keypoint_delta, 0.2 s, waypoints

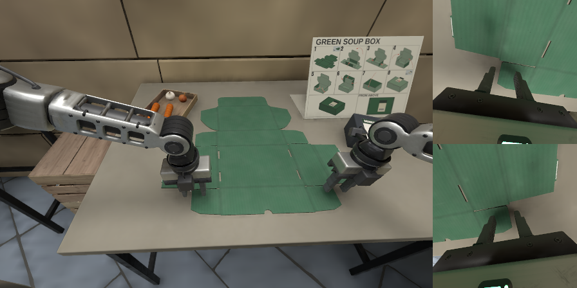R 332 452 273, -8 100 0, 100 8 3, 40. L -61 452 260, 8 100 0, 100 -8 3, 40. Base. Head 11 46. Camera 480, 0 72 70, 100 0 0

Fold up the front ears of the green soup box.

R495510500501500501501500501 L502510500502500500502500500 B500500500 E500499
